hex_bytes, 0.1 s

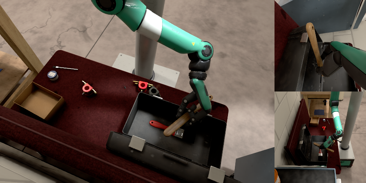R 205 681 252, -55 70 -45, 61 -3 -79, 12, tips 22 36 153, 24 81 155, 9 56 78. Camera 844, 2 88 48, 100 -2 0

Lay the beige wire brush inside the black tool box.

7F880080480C7FA808FFF800800800800800800800800800
